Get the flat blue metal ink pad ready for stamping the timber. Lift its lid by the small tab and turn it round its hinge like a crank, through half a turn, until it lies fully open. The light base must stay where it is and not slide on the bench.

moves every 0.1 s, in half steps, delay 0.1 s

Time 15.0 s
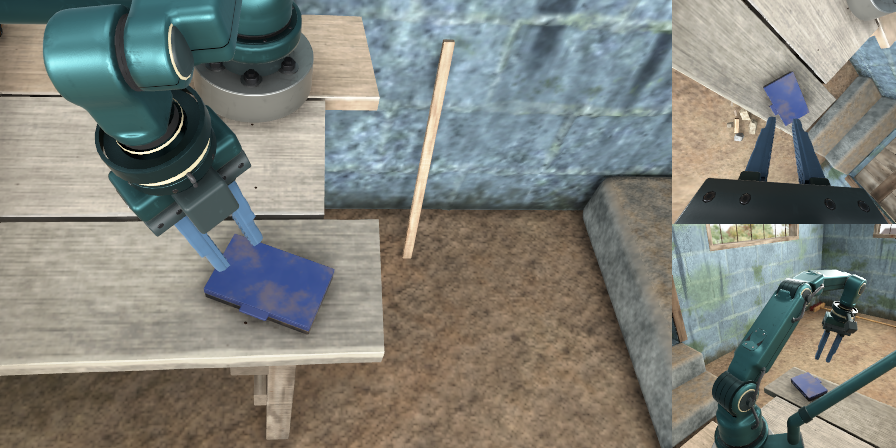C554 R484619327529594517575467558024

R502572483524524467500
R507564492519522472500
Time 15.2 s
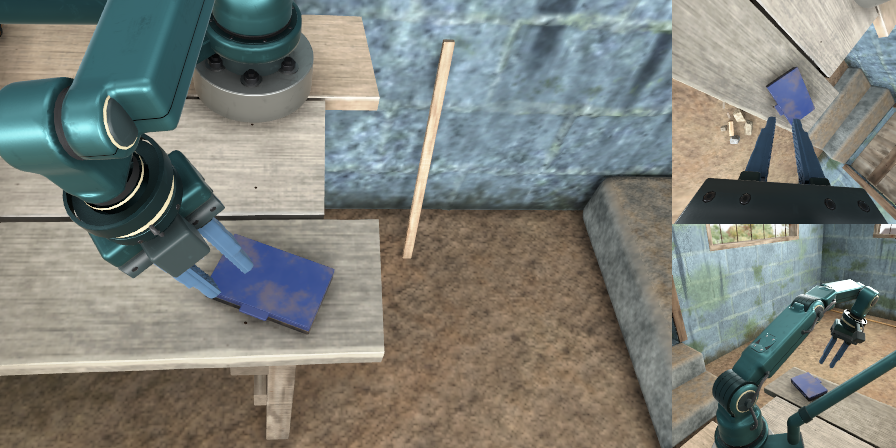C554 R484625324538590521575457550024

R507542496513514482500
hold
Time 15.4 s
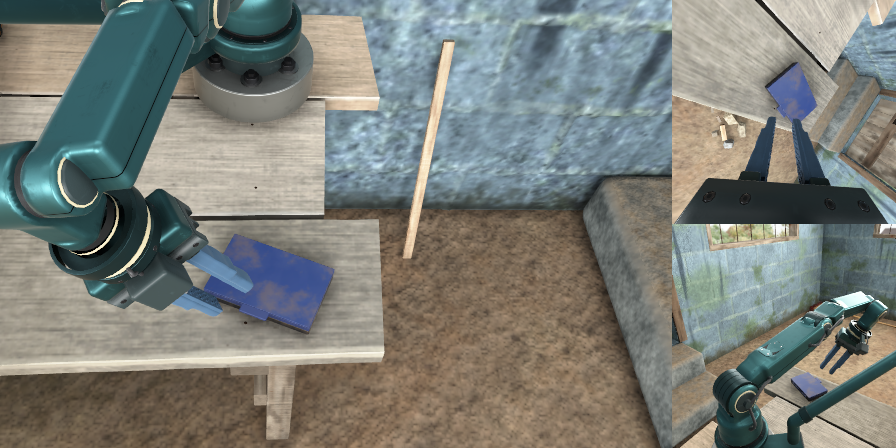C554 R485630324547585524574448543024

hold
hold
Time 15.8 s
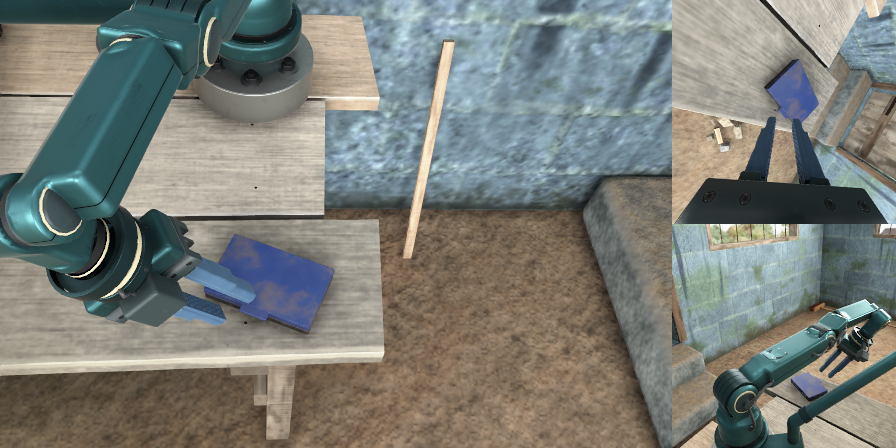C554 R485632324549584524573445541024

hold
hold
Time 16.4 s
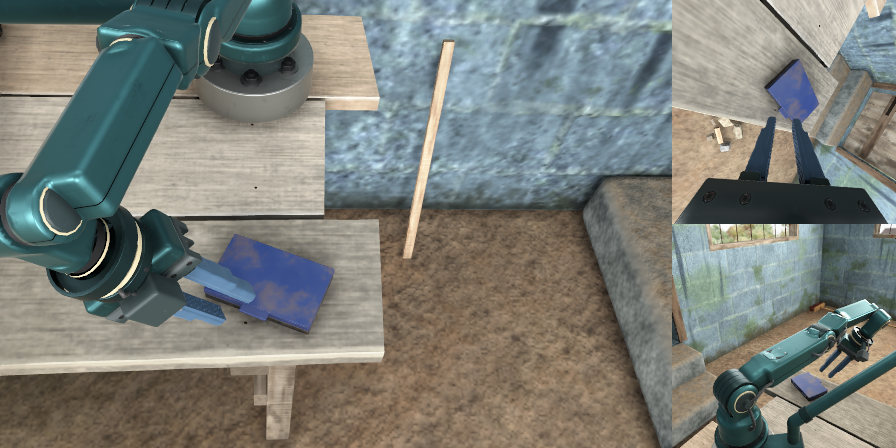C554 R485632324549584524573446541024

R515536508
R520544512
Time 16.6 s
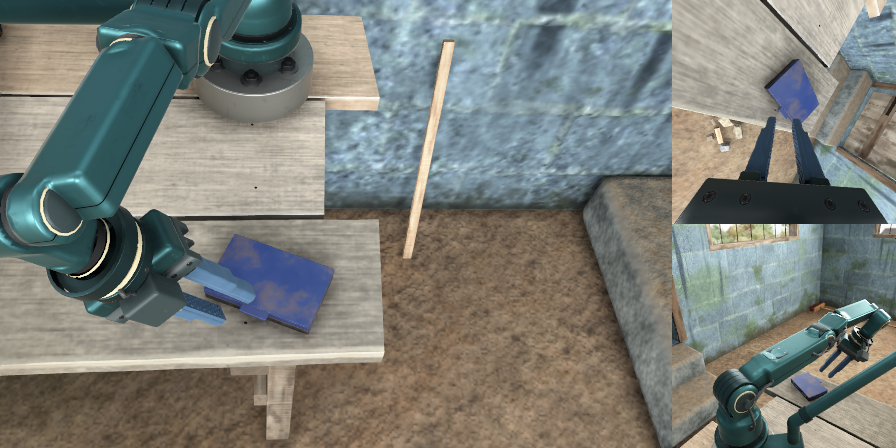C554 R486634324549584525573445541024

R519538510
R516526510497496499500
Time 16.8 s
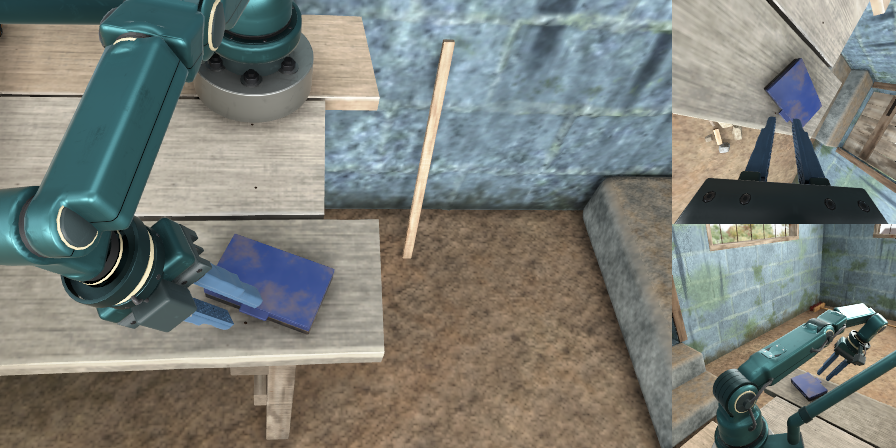C554 R487638325549584525573445541024

R514516509495492498500
R510504506491486496500
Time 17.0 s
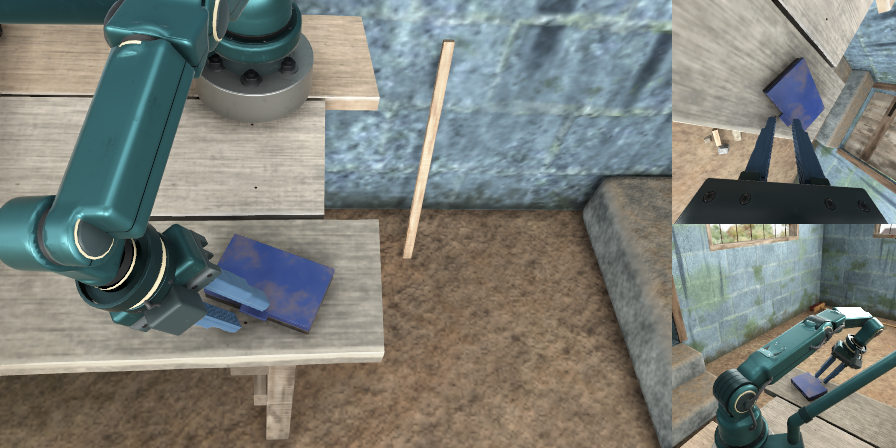C554 R488639326549584525573445542024

R505494506488482495500
R503486505487478493500
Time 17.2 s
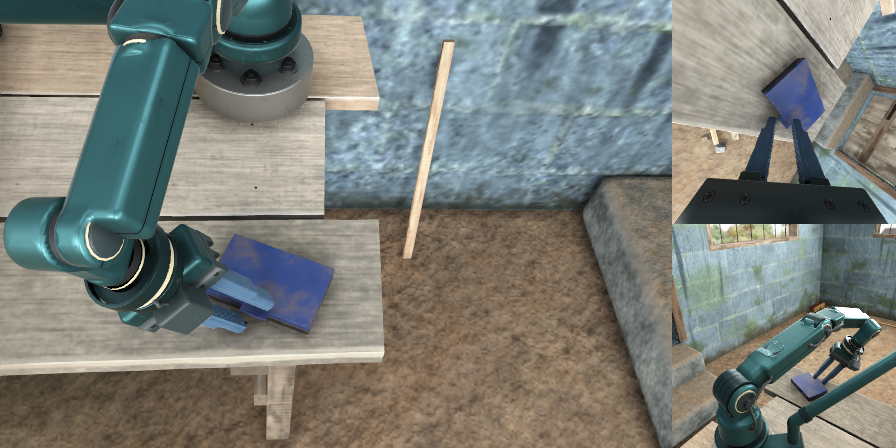C554 R489640326549584524570446546024

R504480507486476494500
R503474510486472494500
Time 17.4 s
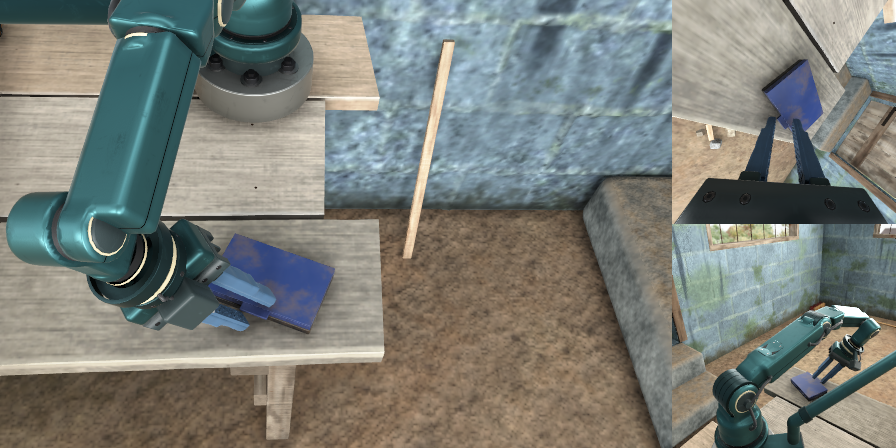C554 R489638327549584524566446553024

R503472510487470496500
R502480508490478498500
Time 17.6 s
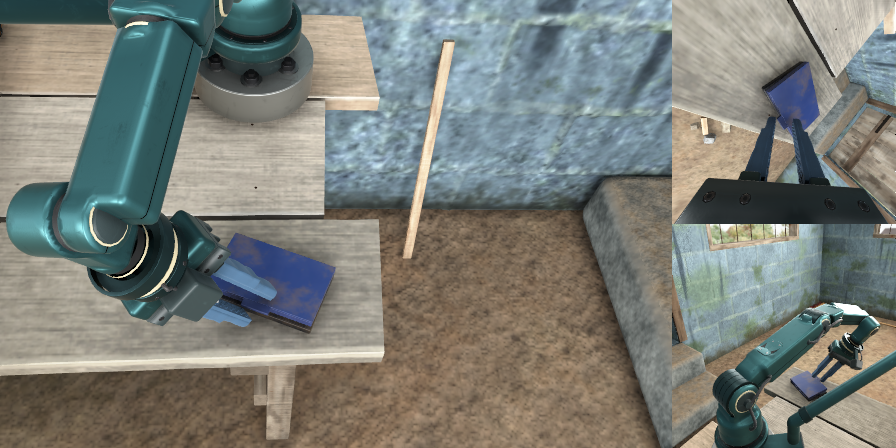C554 R490635328548584525559448562024

hold
hold
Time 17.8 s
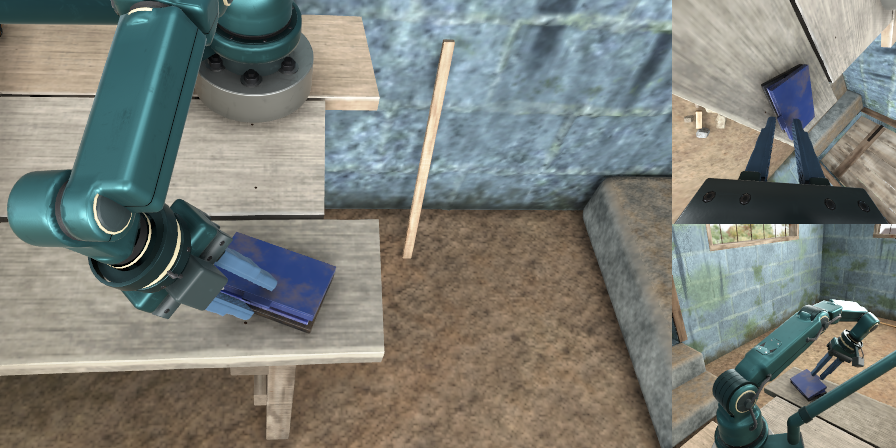C554 R490634328547585525556449565024

hold
hold
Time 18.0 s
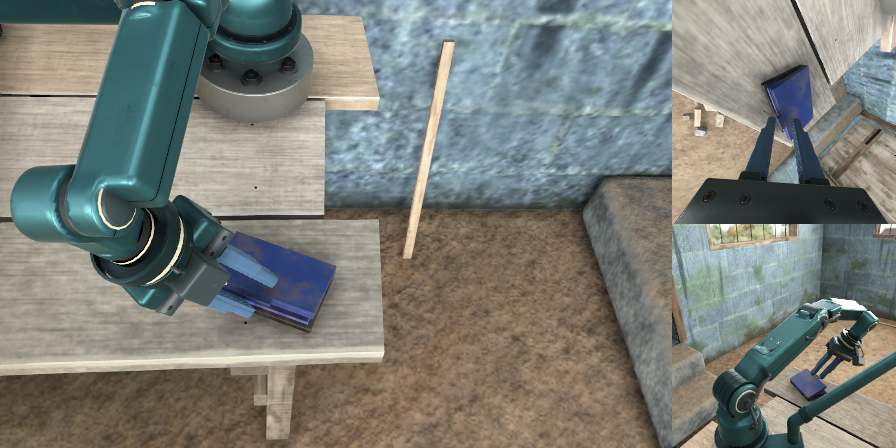C554 R490634328547585525556450566024

hold
hold
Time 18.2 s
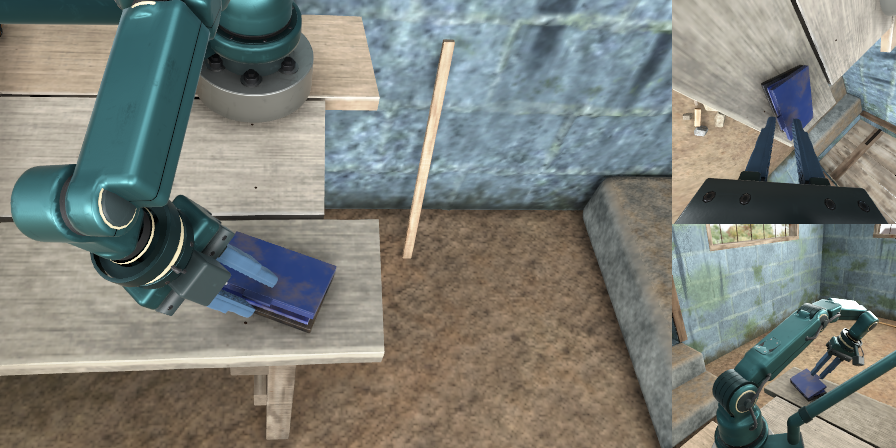C554 R490634328547585525556450566024

hold
hold
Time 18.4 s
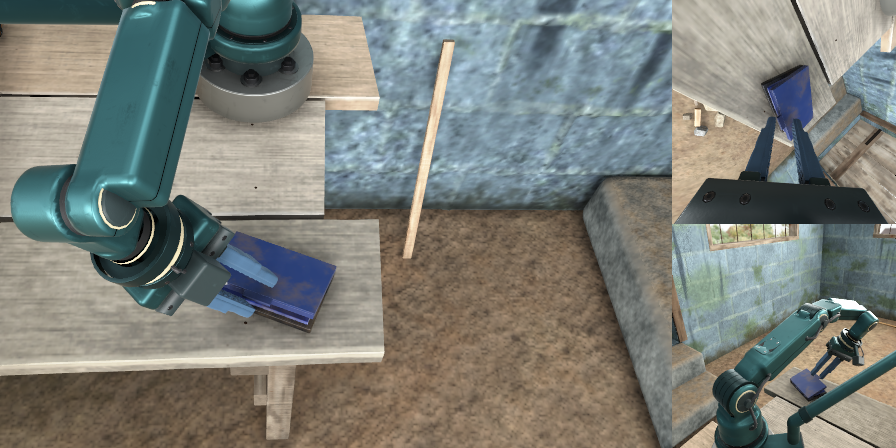C554 R490634328547585525556450566024

hold
hold
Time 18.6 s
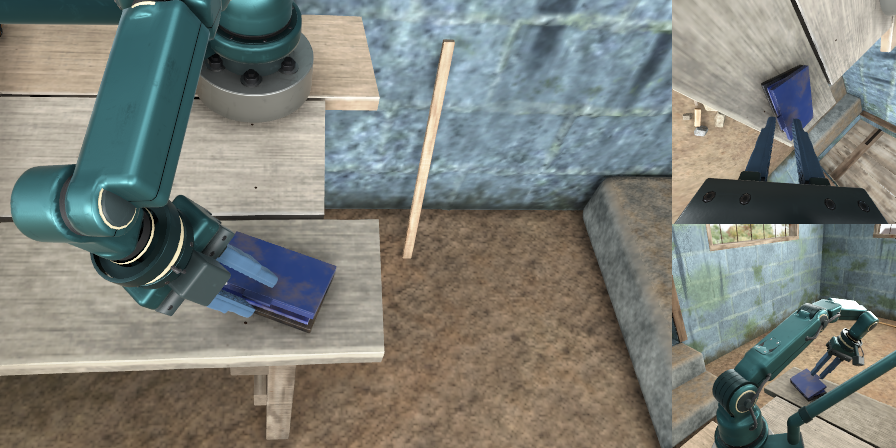C554 R490634328547585525556450566024

hold
hold
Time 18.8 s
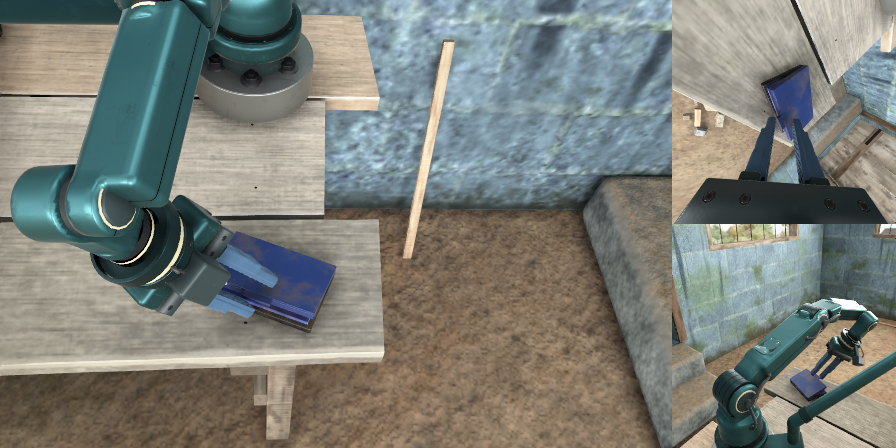C554 R490634328547585525556450566024

hold
R501488506496488500500
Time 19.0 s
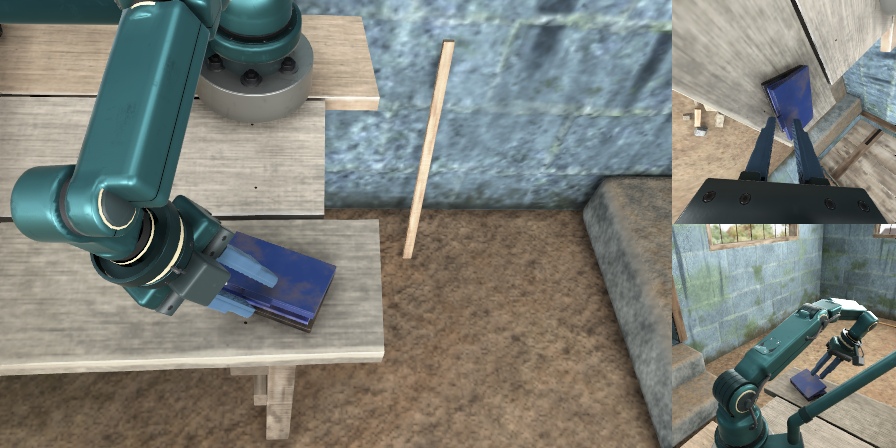C554 R490634328547585525556450566024

R504478512492474502500
R505470518491464505500
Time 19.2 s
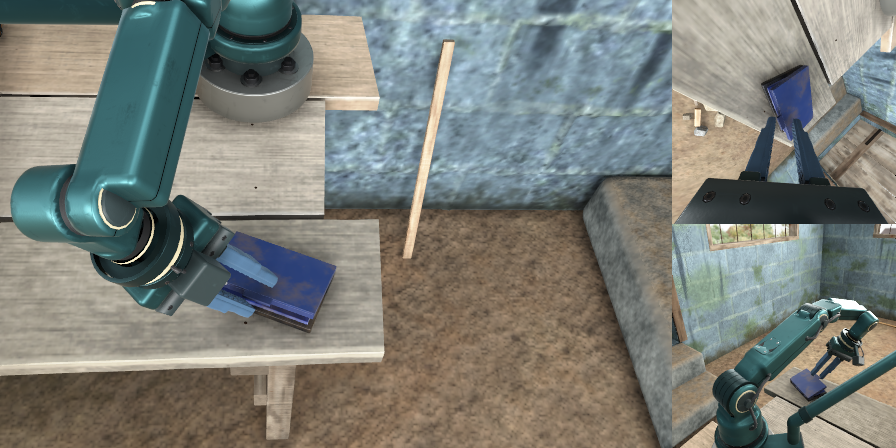C554 R490633329545585526552451570024

R508468523493460508500
R509470527496458513500
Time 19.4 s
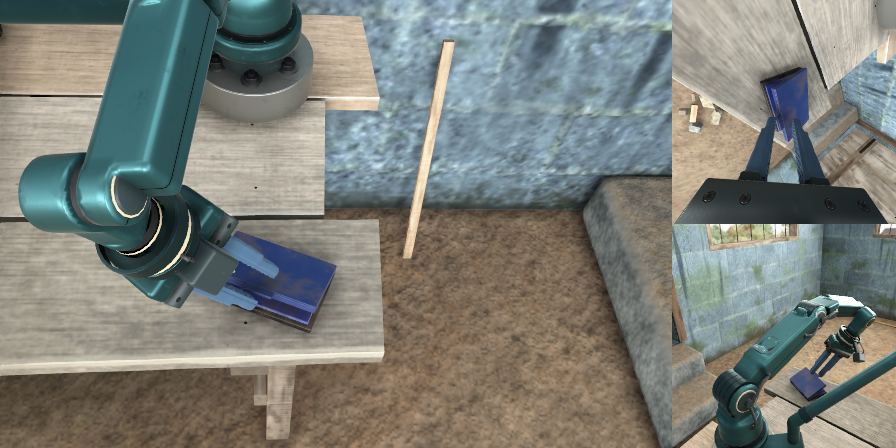C554 R491630331540587529545454576024

R510470528496458518500
R510474531495462525500
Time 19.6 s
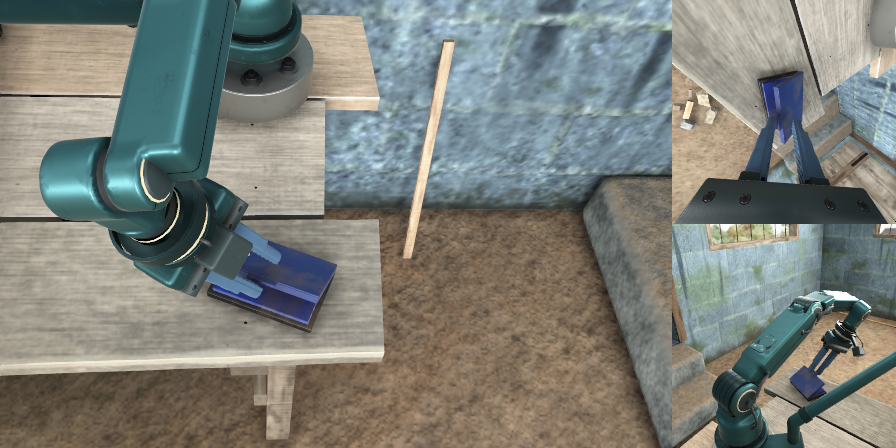C554 R491628332535589531540456581024

R510478531493466531500
R510482531490472537500
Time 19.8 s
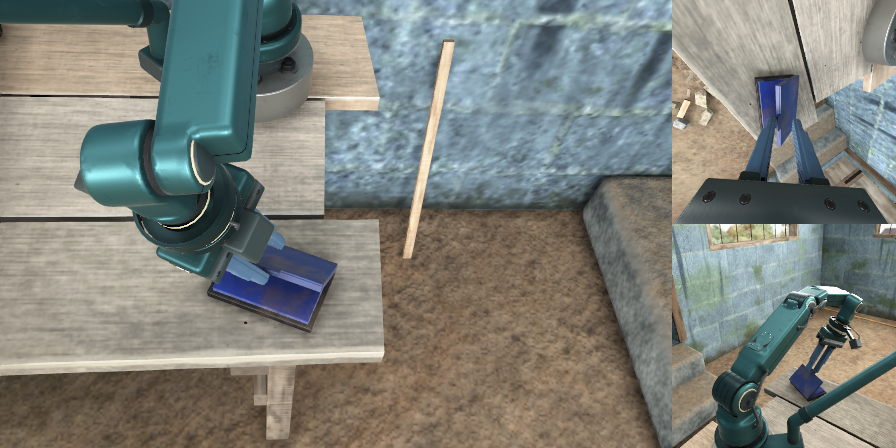C554 R492626335522592533532461586024

R509484529487478540500
R508486528487482543500
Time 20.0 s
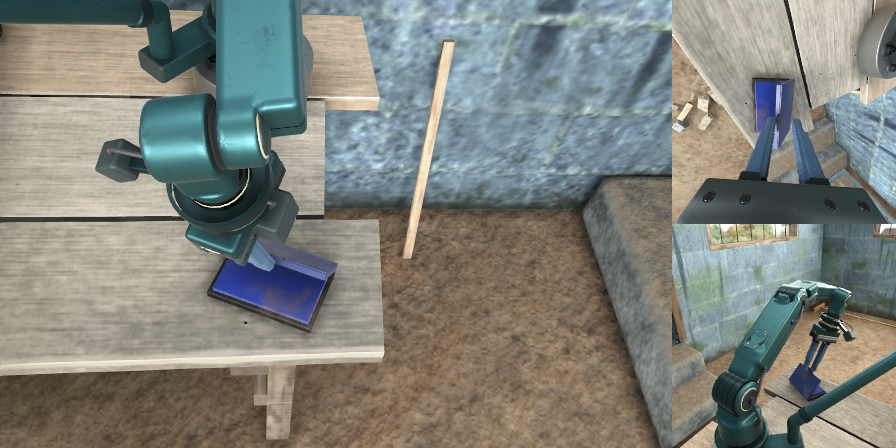C554 R493624338509595531530468590024

R509488525485488544500
R509490522483490545500
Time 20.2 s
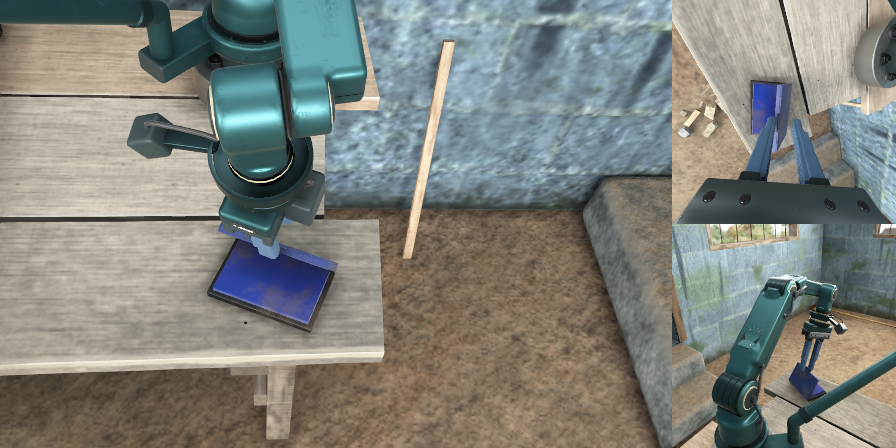C554 R494624340498596528530473592024

R509490522482494543500
R509492522482498543500
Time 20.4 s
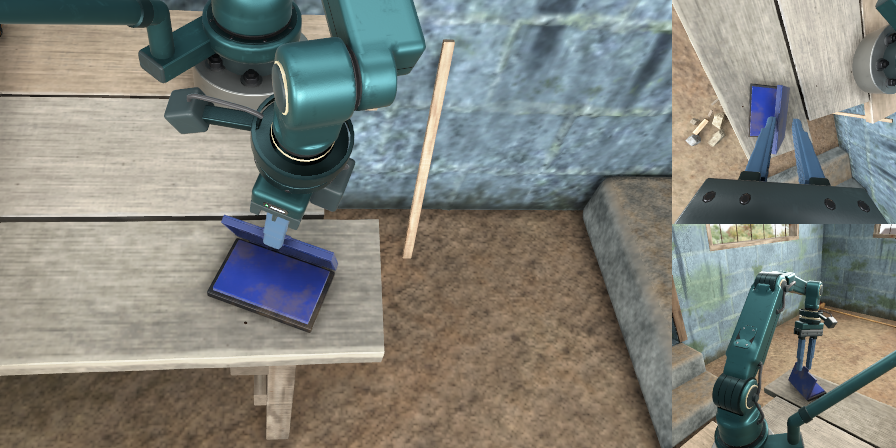C554 R494623341485596523530482594024

R509494522479502542500
R509498522479506542500
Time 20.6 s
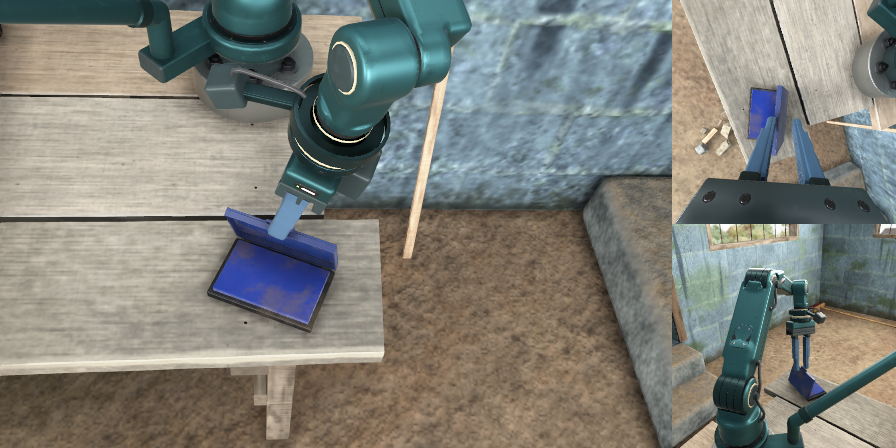C554 R495622344470594517532493594024

R511498521477512542500
R508500520477518537500
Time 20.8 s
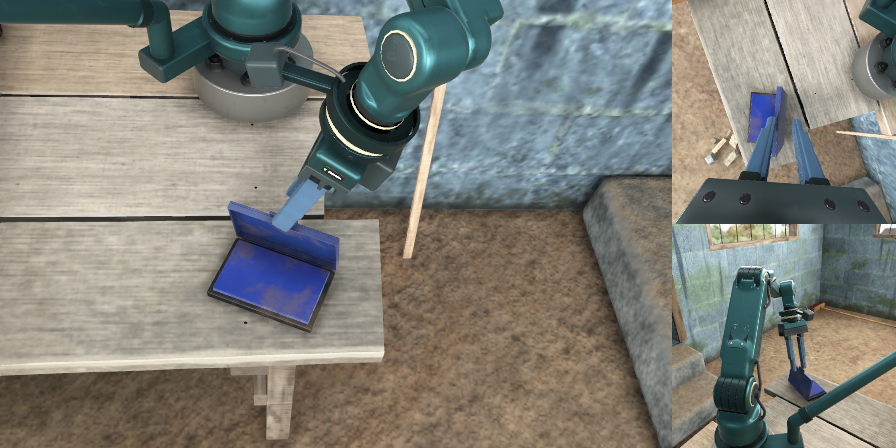C554 R496622345462592513534501594024

R508500520475522534500
R506502520474524532500
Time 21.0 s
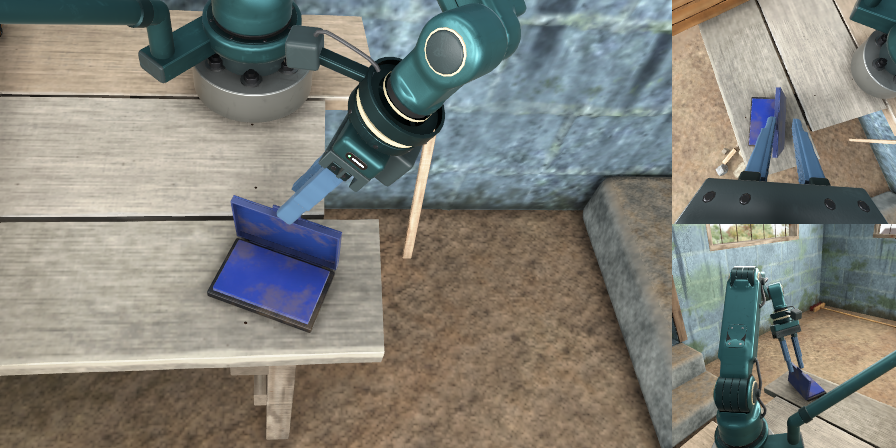C554 R497622347453588509538511592024

R507504521472524533500
R507506521472524533500
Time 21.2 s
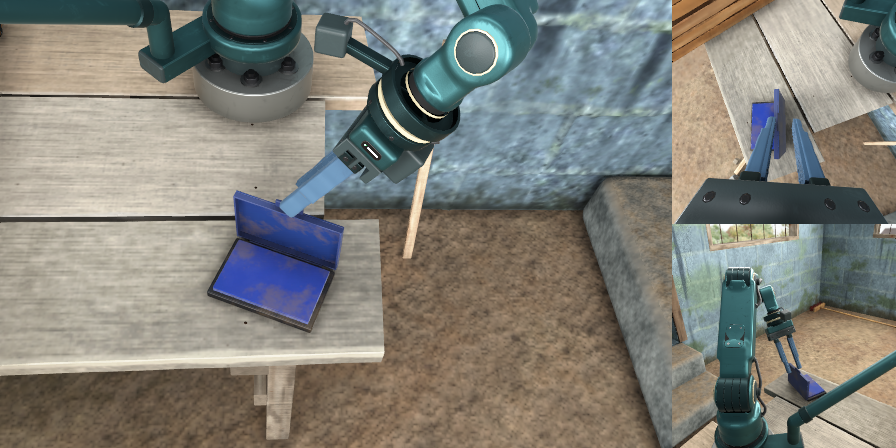C554 R497622348445584506542522588024

R508506523471524531500
R506506524472526528500
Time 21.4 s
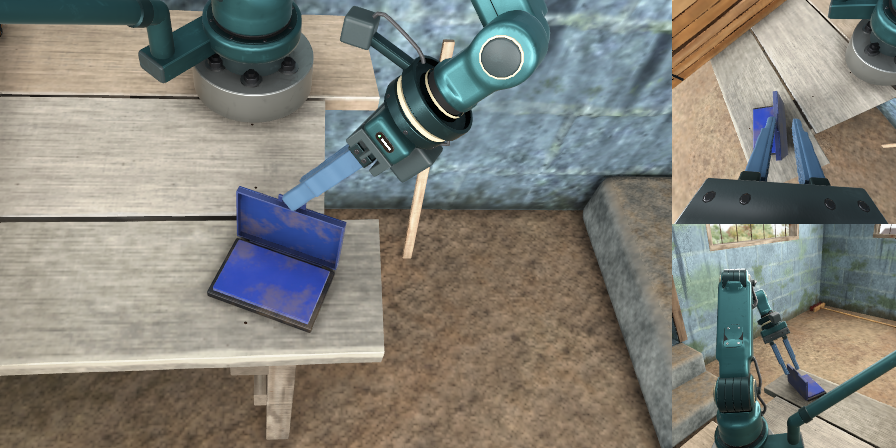C554 R498622350438578503545533583024

R507508526471528526500
R506510524470530525500
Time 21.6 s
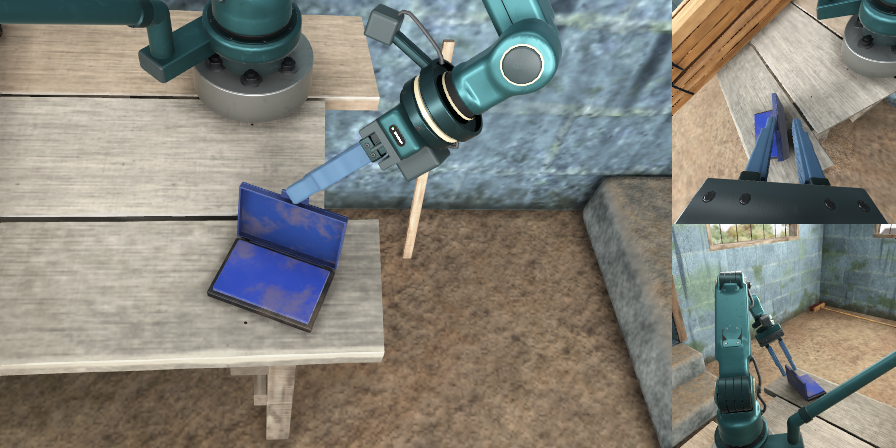C554 R499623352432573502548543576024

R506512524469532523500
R506516524469532518500
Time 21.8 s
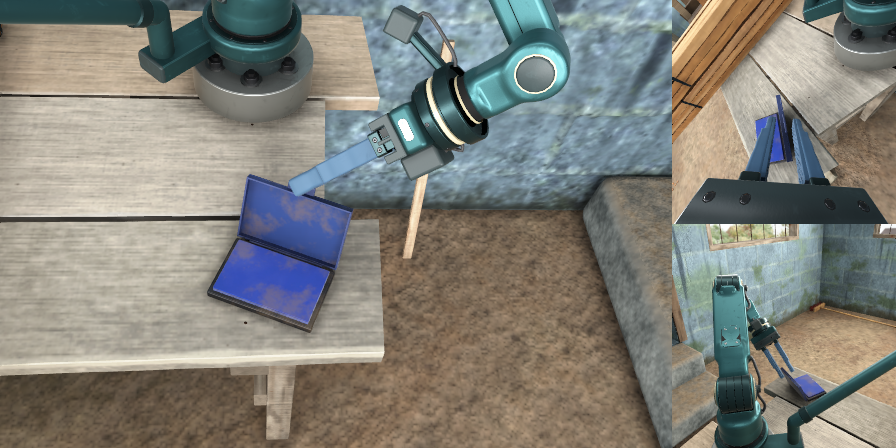C554 R499624354427568501551553568024

R507518526467532515500
R507522526468532512500
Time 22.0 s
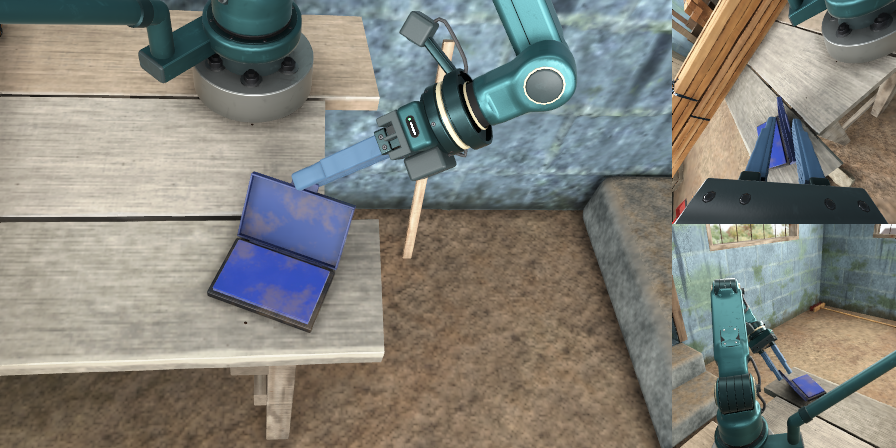C554 R500625356423564502553562558024

R507526526467532510500
R507530526470530507500
